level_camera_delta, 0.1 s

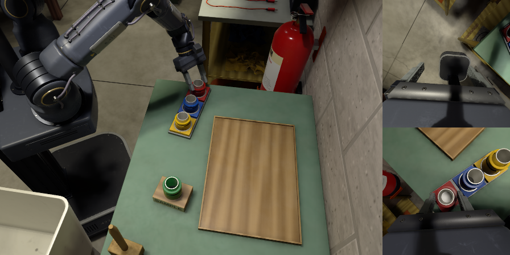R 21 805 807, 32 86 -39, -76 0 -65, 54. L -227 627 1044, 0 100 0, 43 0 -90, 110. Base. Camera 870, 0 80 60, 100 1 0

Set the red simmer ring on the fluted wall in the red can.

R500500500500500500511 L500500500500500500500 B500500500
